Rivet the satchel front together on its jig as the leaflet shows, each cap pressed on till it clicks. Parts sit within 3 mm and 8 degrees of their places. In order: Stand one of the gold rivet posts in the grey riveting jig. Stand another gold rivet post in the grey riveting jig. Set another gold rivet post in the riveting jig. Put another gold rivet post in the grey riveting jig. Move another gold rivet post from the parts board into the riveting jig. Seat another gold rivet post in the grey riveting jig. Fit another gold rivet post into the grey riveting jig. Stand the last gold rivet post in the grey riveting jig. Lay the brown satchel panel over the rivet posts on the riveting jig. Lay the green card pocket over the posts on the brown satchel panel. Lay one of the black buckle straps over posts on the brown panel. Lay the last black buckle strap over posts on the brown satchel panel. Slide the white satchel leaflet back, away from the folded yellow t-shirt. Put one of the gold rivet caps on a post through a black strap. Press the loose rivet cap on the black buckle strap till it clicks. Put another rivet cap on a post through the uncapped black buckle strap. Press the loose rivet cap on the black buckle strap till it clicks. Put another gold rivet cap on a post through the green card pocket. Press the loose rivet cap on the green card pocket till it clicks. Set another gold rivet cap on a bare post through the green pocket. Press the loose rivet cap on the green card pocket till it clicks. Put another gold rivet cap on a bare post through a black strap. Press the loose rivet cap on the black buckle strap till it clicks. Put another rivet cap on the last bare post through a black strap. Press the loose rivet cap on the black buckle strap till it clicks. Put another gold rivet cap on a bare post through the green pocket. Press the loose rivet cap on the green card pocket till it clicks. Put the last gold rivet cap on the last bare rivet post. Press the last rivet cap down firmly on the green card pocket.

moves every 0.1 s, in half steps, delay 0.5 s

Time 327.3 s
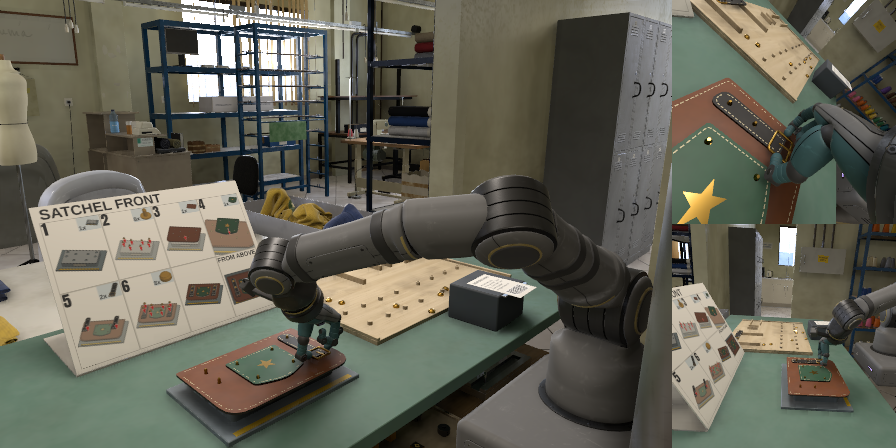C513 R495604440492599507572501569019t513517591i514560592m505538552e551536389

R500486502m500500505
R504470500
R512456493m500500503
R515450489
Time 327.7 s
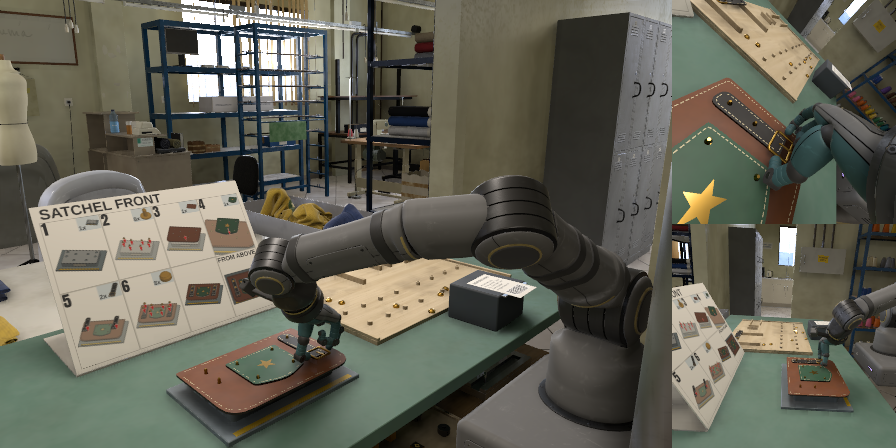C513 R495604440492599507572501569023t513514591i514563592m505537556e551536389

R515458489
R511472491
hold
hold
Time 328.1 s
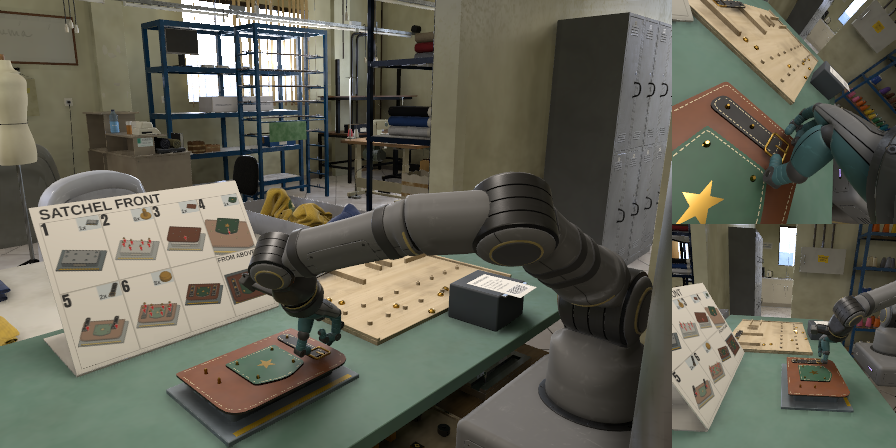C513 R495601440492599507572501569022t514515590i514563592m505537561e552535389

hold
R490500529500490498500t499497500i499503499
R478500558498480496500t499494501i499506500
R465500593498468494500i499506500
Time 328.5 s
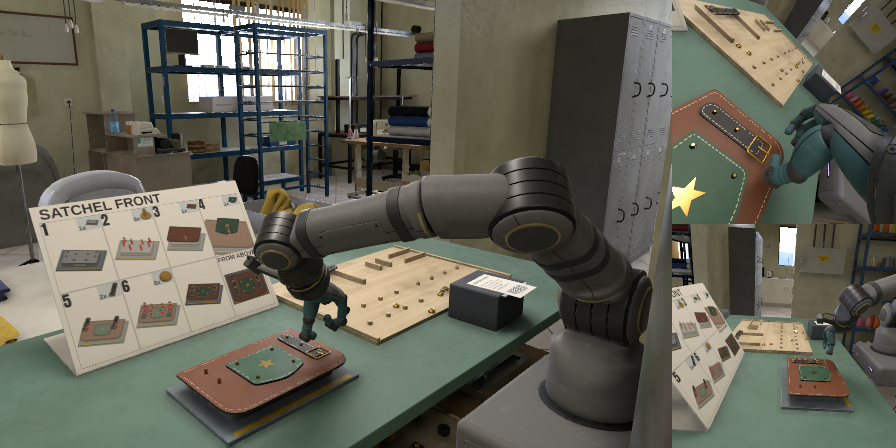C513 R497594438492599507572501569022t514515590i514563592m505537562e556531389

R460500613497462492500
R459500625497458492500
R461498631497456492500
R467498633498454494500
R472498634500452494500
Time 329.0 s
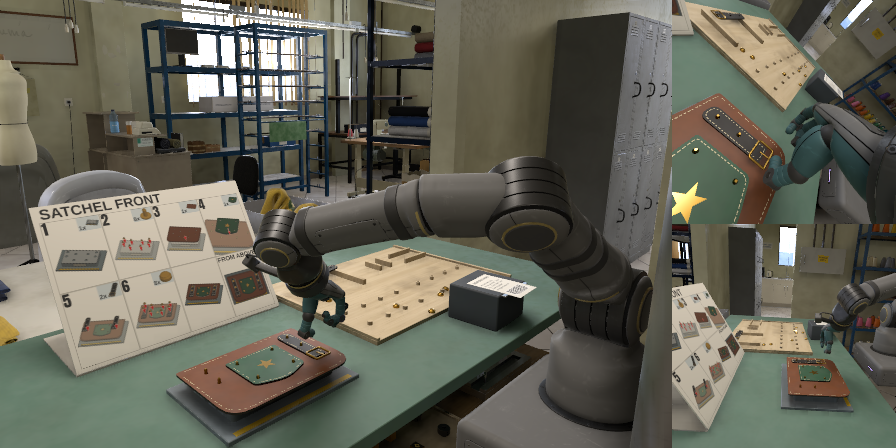C513 R496594442493600507568500573026t513513591i513566591m505537562e554531390

R477500632502452494500
R481500632501454492500
R487500631501454492500
R493498633502454494500
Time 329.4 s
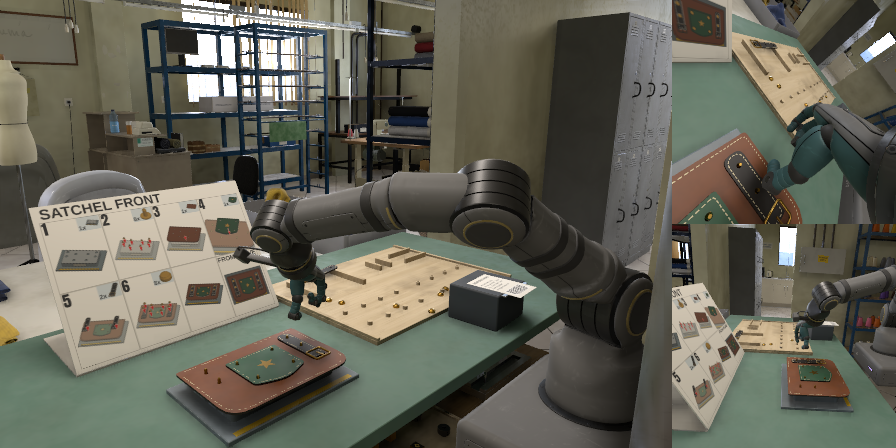C513 R489594462497600503549499587031t513510591i513570592m505537562e547533400

R499500630504452494500
R505498628504454494500
R511500626504454494500
R517498623504454494500
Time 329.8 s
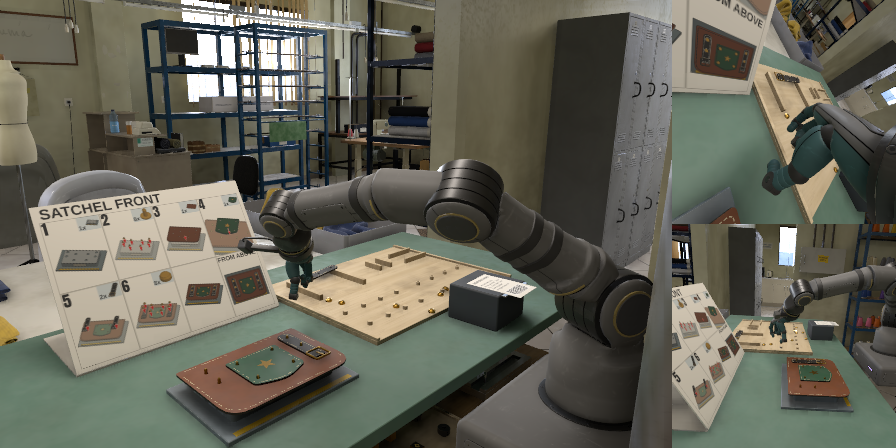C513 R484594486502600502522497598031t513510591i513570592m505537562e543534413

R523500621506452496500
R526498616506452496500
R534500612506454496500
R538500610506454496500
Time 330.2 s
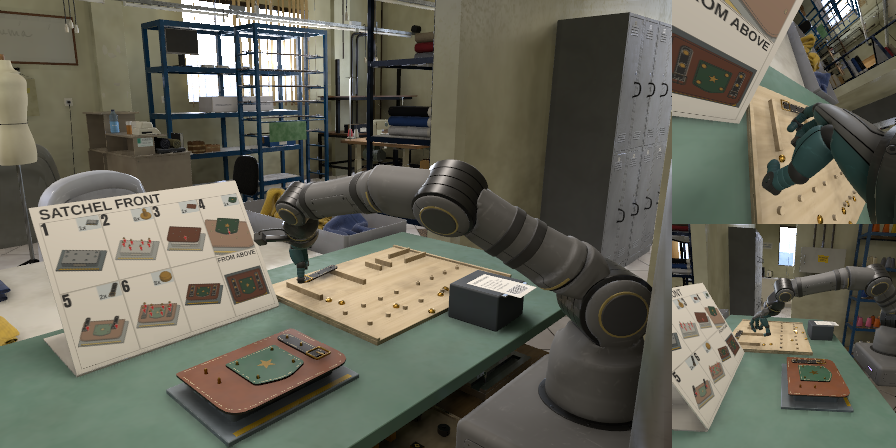C513 R484594509507600504494496600031t513510591i513570592m505537562e542536428

R542504605506458496500
R539510599506462498500
R528516578504474500500
R516518555
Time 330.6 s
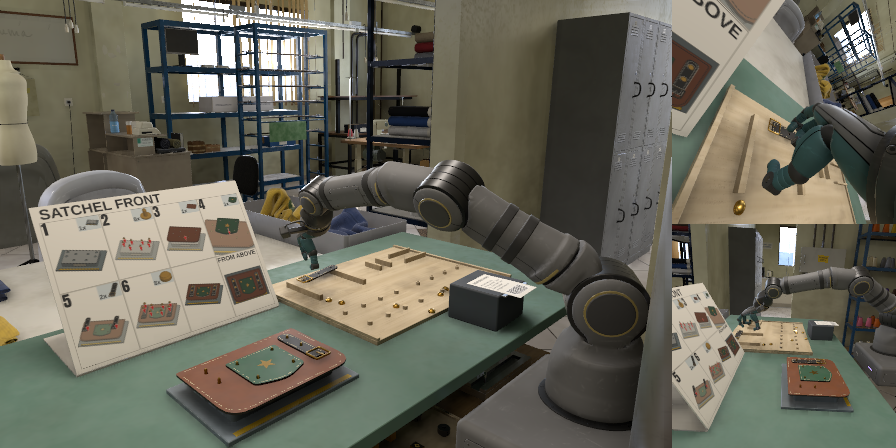C513 R487594530509599509465495594031t513510591i513570592m505537563e546538444

R504514528
hold
hold
hold
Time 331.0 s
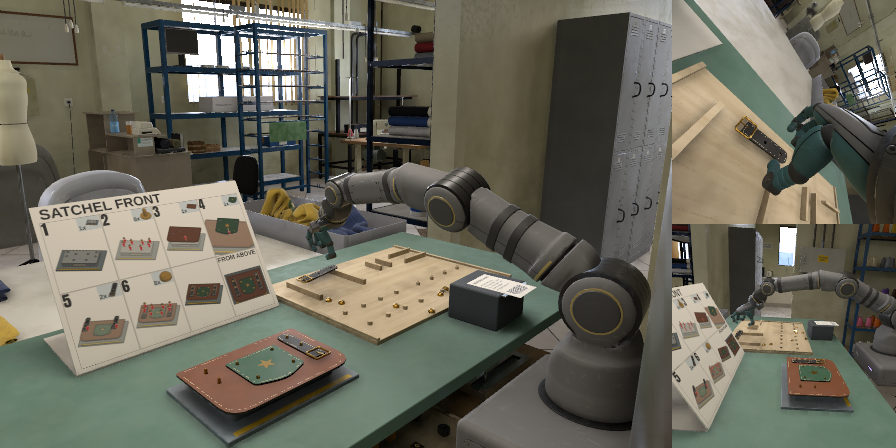C513 R494595549510598515442494581031t513510591i513570592m505537563e554544460

hold
hold
hold
hold
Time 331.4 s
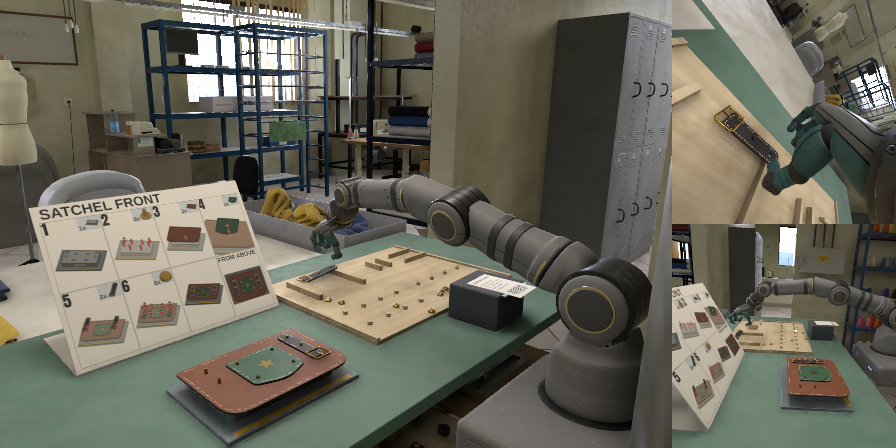C513 R496598556509598516437493578031t513510591i513570592m505537563e556552466

hold
R500498500
hold
hold
R502498500
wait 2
R489506493496500496500
R481514485491500493500
R483516485
hold
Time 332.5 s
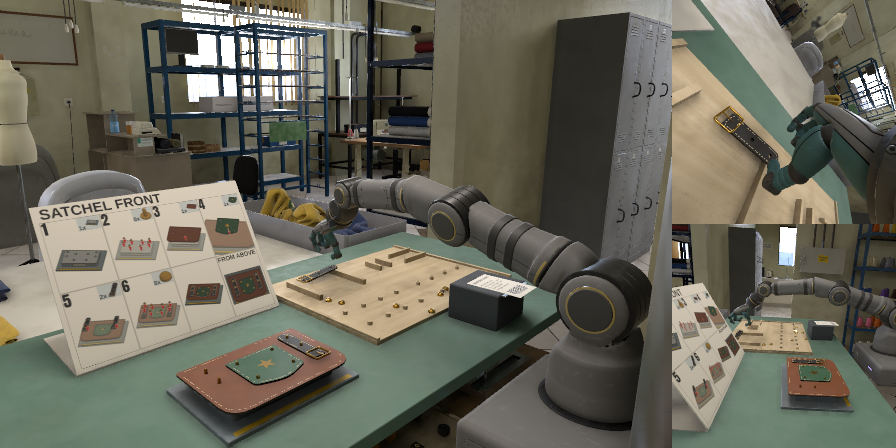C513 R496598556508598516438493578031t513510591i513570592m505537563e556551466

hold
hold
hold
R491506493
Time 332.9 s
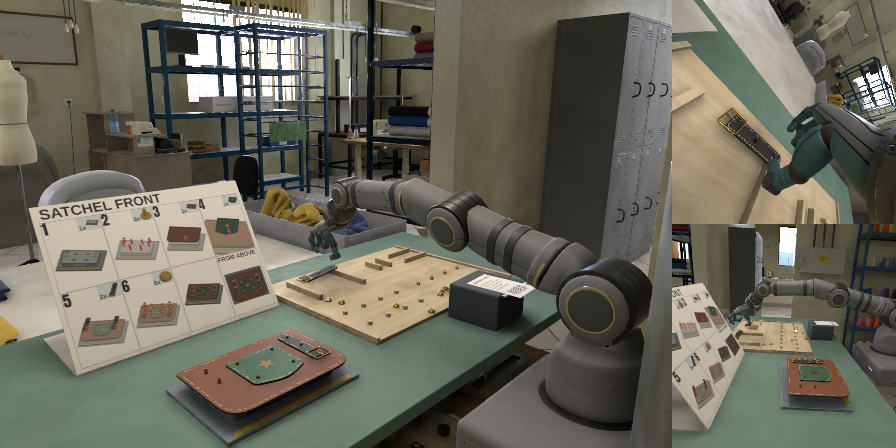C513 R494599555510599514437496578031t513510591i513570592m505537563e555556468

R481514485502500502500
R468522478504500502500
R462526475504500504500
R462532473504502504500
R466534476
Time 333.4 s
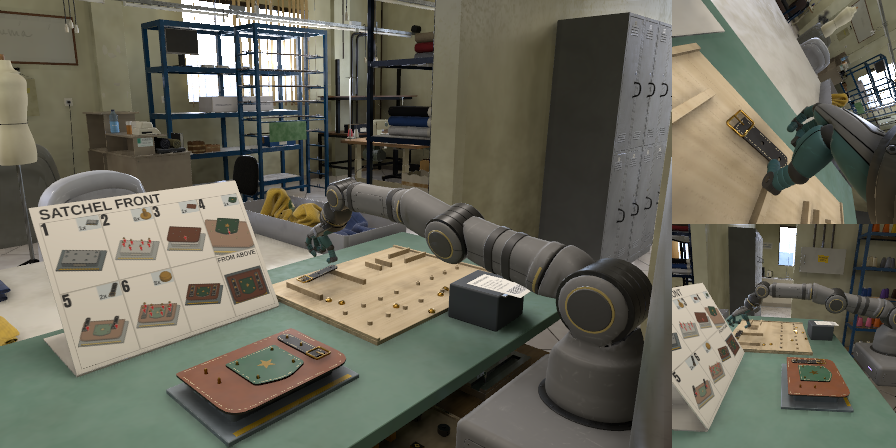C513 R493600554512599512437498578031t513510591i513570592m505537563e555560468

R477532484504500502500
R489530491
R498522498
R500514500
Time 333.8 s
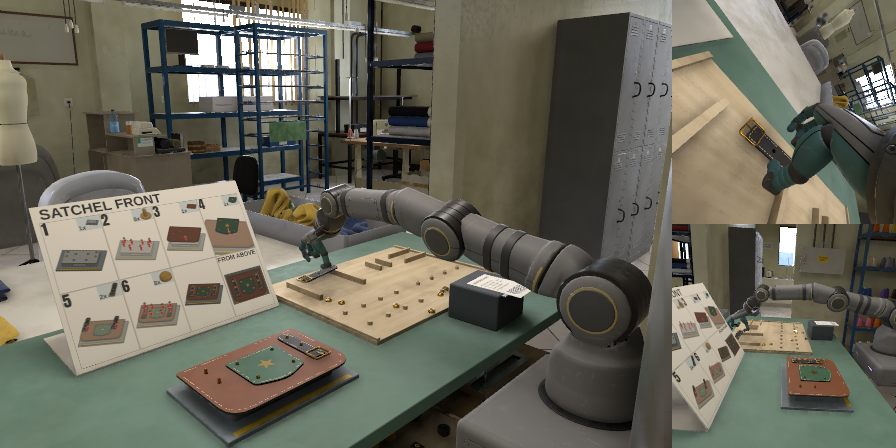C513 R488603550511598514437496578031t513510591i513570592m505537563e553558465

hold
hold
Rt499500500
hold
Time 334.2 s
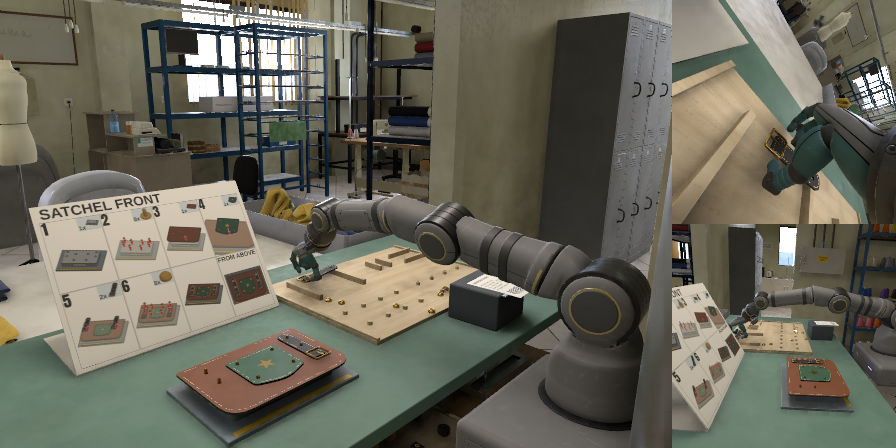C513 R483609547509598516438493578031t513510591i513570592m505537563e550558463

hold
hold
Rt500499500
R502502502
hold
Rt501499500
R502502500
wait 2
Rt500502500i500497500
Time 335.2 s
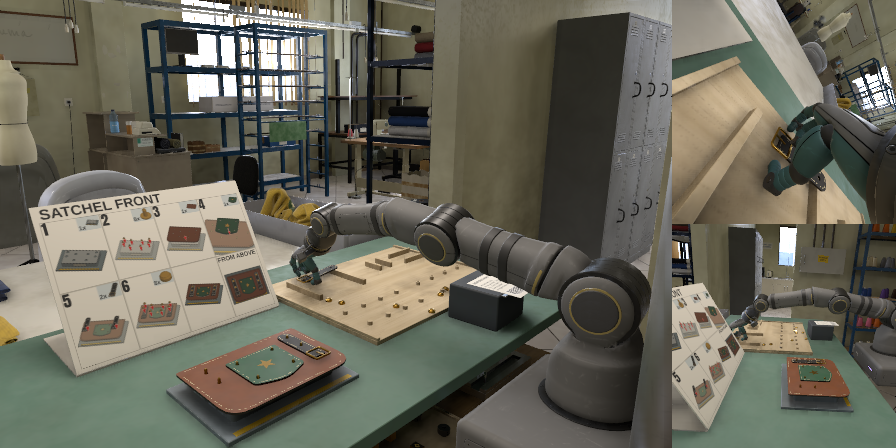C513 R483611547509598516438493578031t512509591i513570592m505537563e550559463

Rt501504500i501495500
hold
Rt501505500i501495500
Rt501505500i501495500
Ri501495500
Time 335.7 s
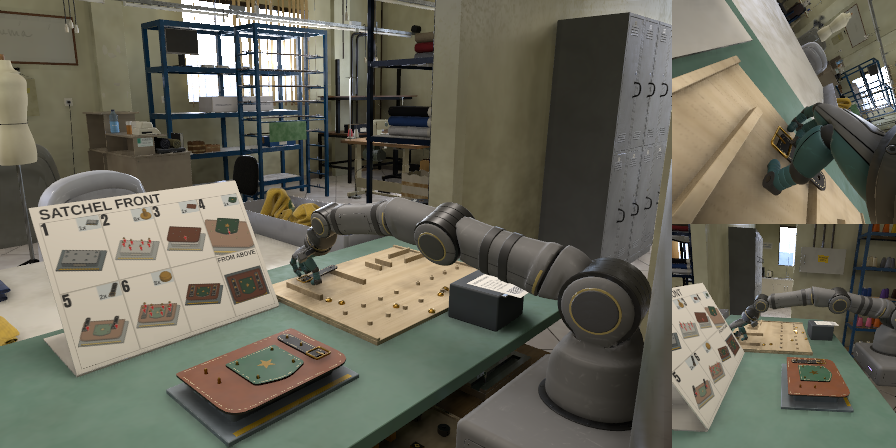C513 R484611547509598516438493578031t513510591i513570592m505537563e550559462

Ri500495500
Ri500495500
Rt501502500i500499500
Rt500500499i500498499
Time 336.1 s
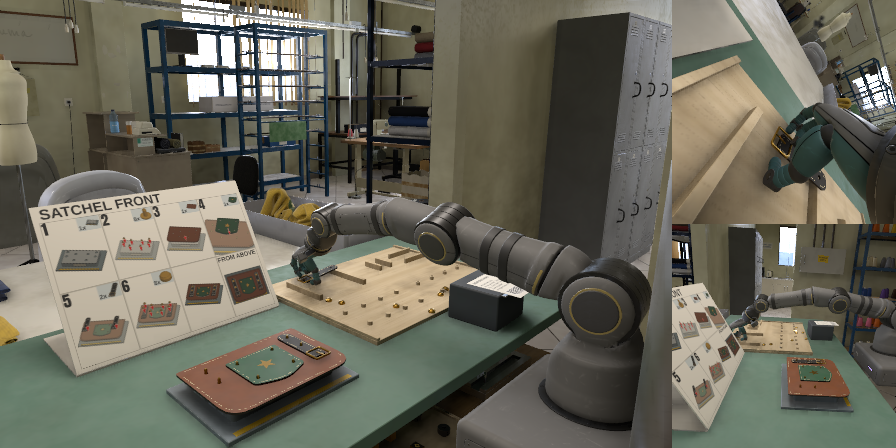C513 R484611547509598516438493578025t513513591i514564592m505537563e549558462

Rt500504499i501495498m500500498
Rt500507498i501491496m500500497
Rt500508498
Rt501509498i502490497m500500497
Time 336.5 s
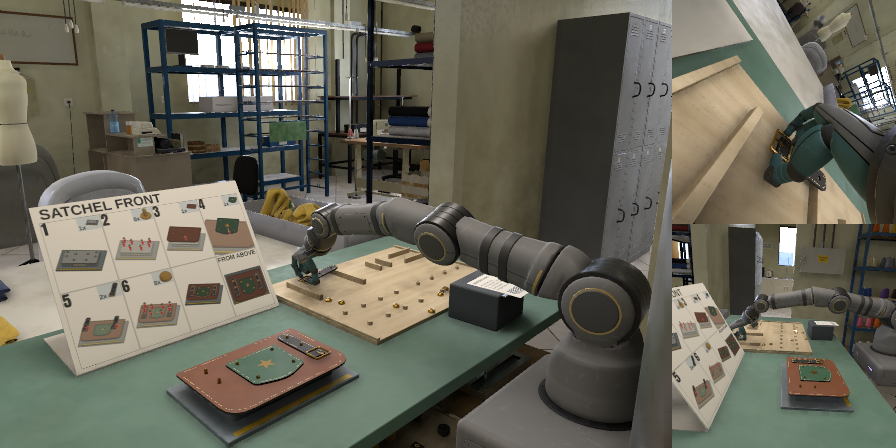C513 R483611547509598516438493578018t513517591i514558592m505537563e549558462

hold
Rm500500497
Rt501505498i501492497
Rt500502499i500495498m500500497
hold
R502496502m500500501
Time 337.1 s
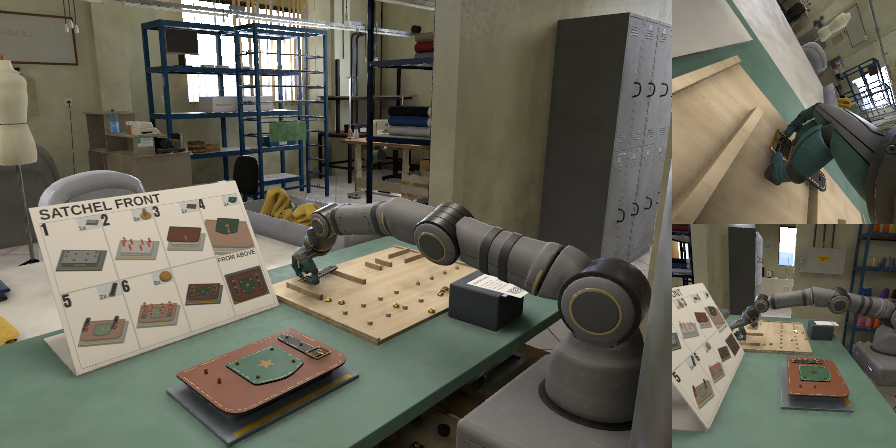C513 R483611547509598516438493578016t513519590i514557591m505537559e549558462

R502488502
R502474502
R500464500
R500464500t499503499i501493498
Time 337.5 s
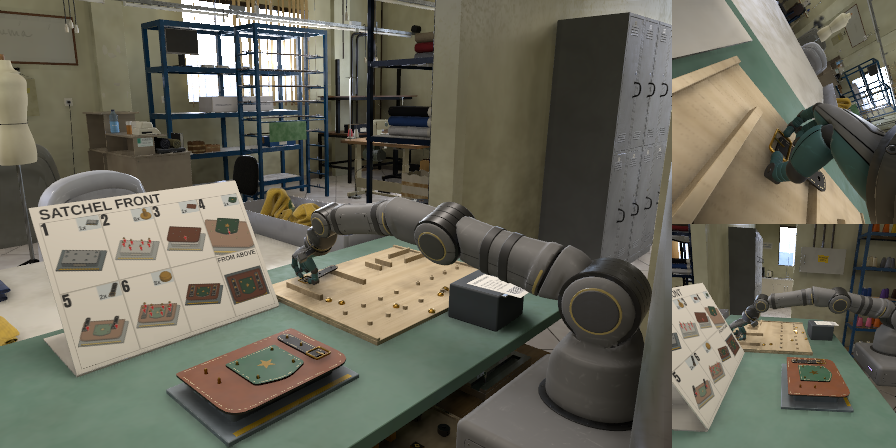C513 R484611547509598516438493578015t514519591i514557592m505537556e549558462

R500470500t499504498i501493497m500500499
hold
Rt500505498i502491497m500500498
hold
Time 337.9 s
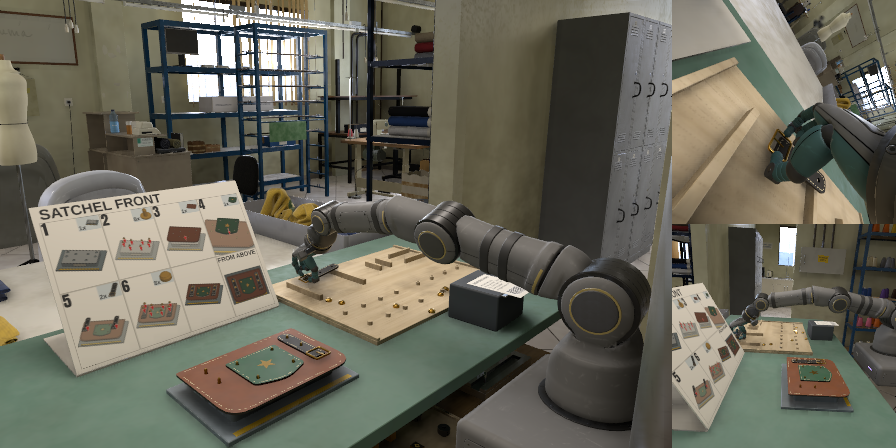C513 R484609547509598516438493578015t514519591i514558592m505537557e550558462

R502498500t500507497i502490496
hold
Rt500508497m500501498
hold
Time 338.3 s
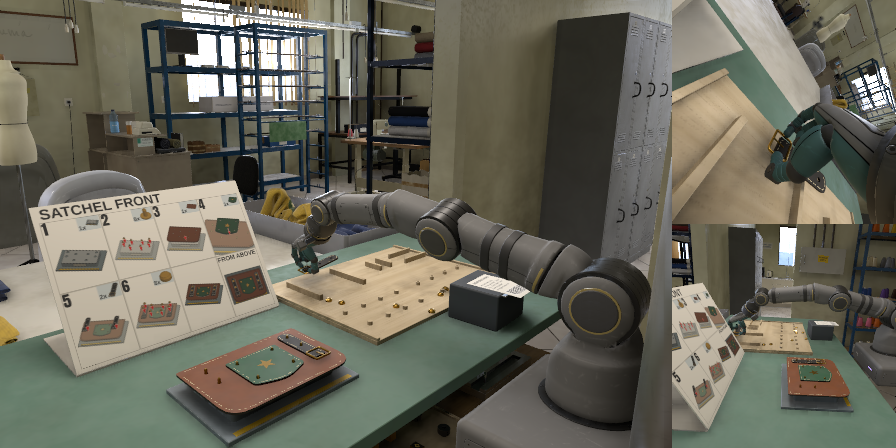C513 R483604547509598516438493578015t514519591i514557592m505537556e550557463

R500496500
R500484500
R500470494
R490452471498496500500
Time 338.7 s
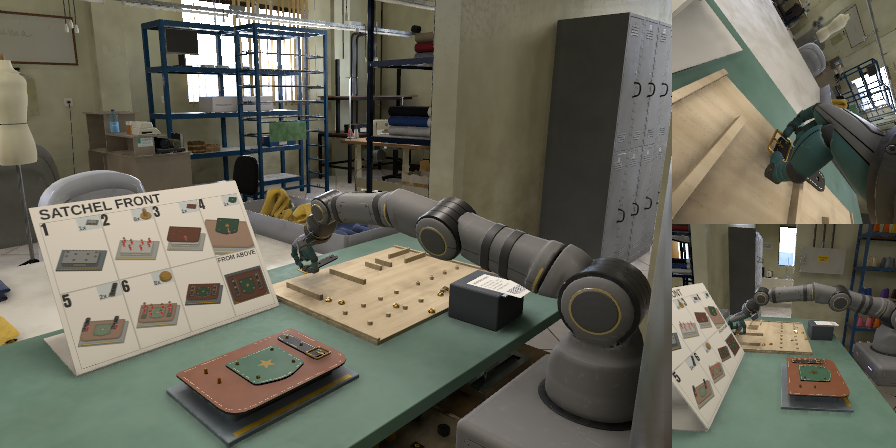C513 R484604547509598516438493578015t514519591i515557592m505537555e550556462

R478446439498490500500
R458456415498478500500
R445476402496468500500
R438494396496460500500
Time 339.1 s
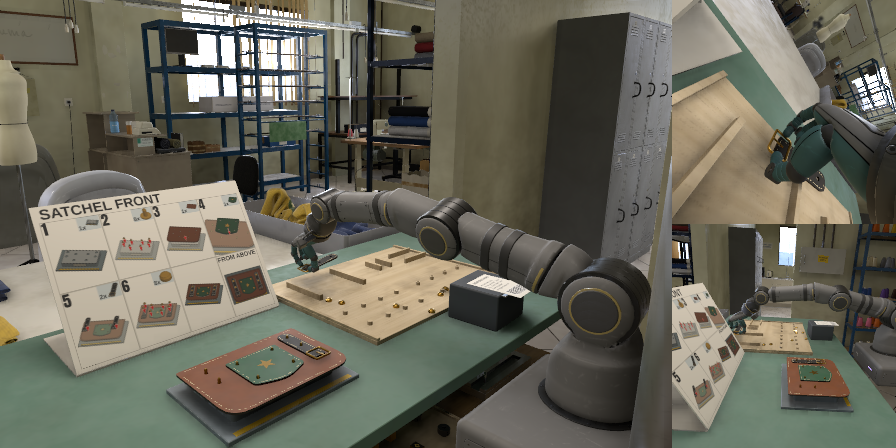C513 R483603547509598516438493578016t514519591i515557592m505538553e550556462

R438500392494458500500e497464460
R442500388494458500500
R446498386494458500500
R452498383494458500500
